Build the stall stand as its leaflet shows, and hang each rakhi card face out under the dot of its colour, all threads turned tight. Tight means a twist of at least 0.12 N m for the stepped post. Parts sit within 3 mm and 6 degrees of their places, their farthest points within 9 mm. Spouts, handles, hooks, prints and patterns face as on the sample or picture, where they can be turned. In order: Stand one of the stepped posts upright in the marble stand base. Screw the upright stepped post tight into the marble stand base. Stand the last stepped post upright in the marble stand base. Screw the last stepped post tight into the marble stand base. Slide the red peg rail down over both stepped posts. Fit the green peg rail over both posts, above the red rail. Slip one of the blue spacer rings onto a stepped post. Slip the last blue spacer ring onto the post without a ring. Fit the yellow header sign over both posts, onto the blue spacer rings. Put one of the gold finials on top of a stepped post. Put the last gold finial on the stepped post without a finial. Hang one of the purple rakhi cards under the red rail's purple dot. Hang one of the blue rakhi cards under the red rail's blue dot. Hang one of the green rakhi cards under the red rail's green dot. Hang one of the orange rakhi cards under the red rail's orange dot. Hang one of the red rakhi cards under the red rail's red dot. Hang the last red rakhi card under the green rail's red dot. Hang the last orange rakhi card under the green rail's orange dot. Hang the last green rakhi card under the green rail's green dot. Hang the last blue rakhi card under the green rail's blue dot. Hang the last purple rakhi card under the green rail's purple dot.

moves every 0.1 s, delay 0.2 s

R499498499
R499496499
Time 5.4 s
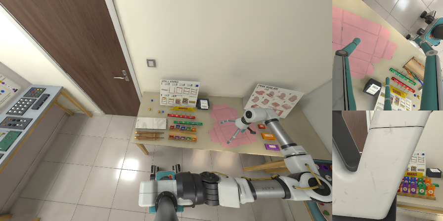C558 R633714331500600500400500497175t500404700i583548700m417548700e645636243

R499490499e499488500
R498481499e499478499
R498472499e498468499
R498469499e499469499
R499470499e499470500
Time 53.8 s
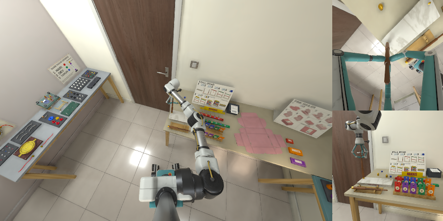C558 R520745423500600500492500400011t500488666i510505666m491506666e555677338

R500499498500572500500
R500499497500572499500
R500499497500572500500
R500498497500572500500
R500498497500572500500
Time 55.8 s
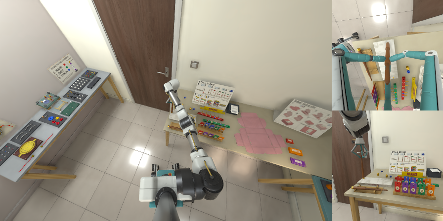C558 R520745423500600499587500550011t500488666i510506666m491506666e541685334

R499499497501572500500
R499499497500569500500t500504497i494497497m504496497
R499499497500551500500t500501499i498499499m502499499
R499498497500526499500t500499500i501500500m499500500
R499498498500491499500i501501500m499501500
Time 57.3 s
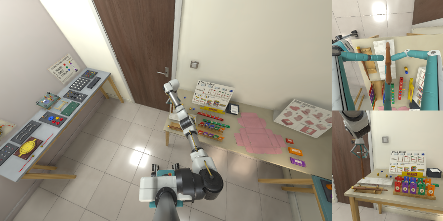C558 R520745423500600500571500570021t500483667i514508667m486509667e542686335

R499498498500432500500e512492504
R499498498500432500500
R499498498500432500500
R499499498499432500500
R499499498500432500500
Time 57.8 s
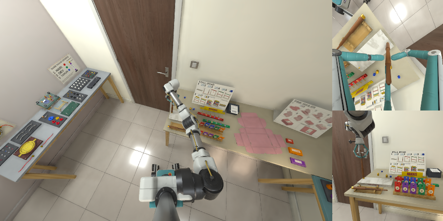C558 R520745423500600501482499598022t500483668i515509667m485509667e547685335

R499498499500433500500
R499498498500433500500
R499498498500432500500
R499499498500432500500
R500499498500432500500
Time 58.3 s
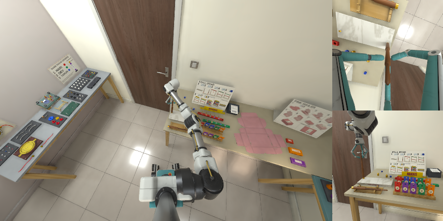C558 R520745423500600500405500532022t500483668i515509667m485509667e551682336

R499498498500432500500
R499498498500432500500
R499499498500435500500t500503500i498499500m502499501e504489503
R500499498500452500500t500505500i496498500m504498501
R500499498500472500500t500505500
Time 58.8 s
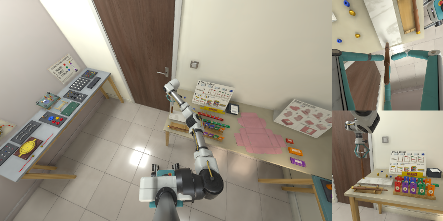C558 R520745423500600500415500447022t500483668i515509667m485509667e553680337

R499498498500488500500i496498500m504498500
Rt500502498i498499499m503498498
Rt500505496i496498497m505496496
Rt500506496i495497496m507496495
hold
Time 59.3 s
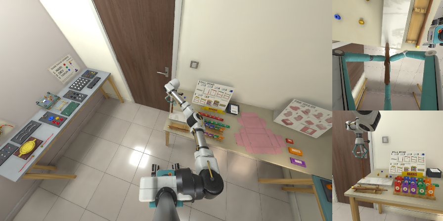C558 R520745423500600500438500422012t500488667i510506667m489507668e554678337

Rt500507497i495497498m508496496
R499498498501511500500t500510495i492495496m511493494
R499498498501532500500t500514491i486492491m517490489
R499498497500551500500t500514491
R499498497500562500500
R499498498500565500500m517489489
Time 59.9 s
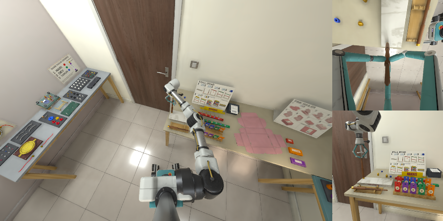C558 R520745423500600500429500430010t500489667i509505666m490507667e554679337

R499498498500566499500t500514491i484491490m518488488
R499498498500567499500t500516489i482490488m520486485
R499498498500567499500t500518488i480489486m522485483
R499498498500567500500t500517489i481489487m521486484
R500498497500567500500t500518488i480489486m522485483e492502499
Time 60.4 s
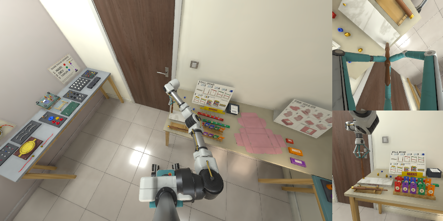C558 R520746423500600500401500513010t500490666i509505666m490507667e551682336

R500498497500567500500i479488485m523484482
R500498497500567499500
R500498497500561500500t500518488
R500498497500552500500
R500498497500543500500
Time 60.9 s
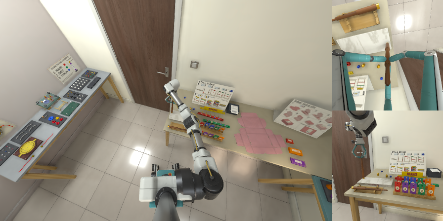C558 R520746423500600500454500589010t500490666i509505665m490508667e548684335

R500498497500538500500
R500498497500535500500
R500498497500535500500
R500498497499535500500i478489485
R500497497499535500500
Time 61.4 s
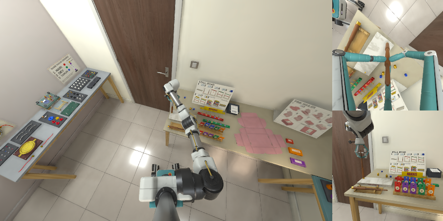C558 R520746423500600501517499599010t500490666i509505665m490508667e545686335

R500497497500534500500
R500498497500534500500e497498499
R500498497500535500500
R500498497500535500500i475491484m520481482
R499498497500531500500
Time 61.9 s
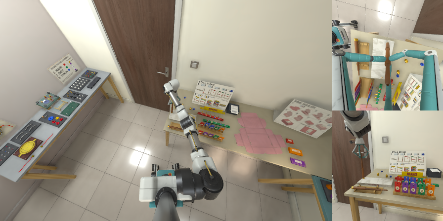C558 R520746423500600500565500576010t500490666i512504665m492509667e543686334

R499498497500524500500i473493484
R499497497500518500500i473494484m518479482
R499497497500514500500
R499498497500512500500i472496484m517477482
R499498497500511500500
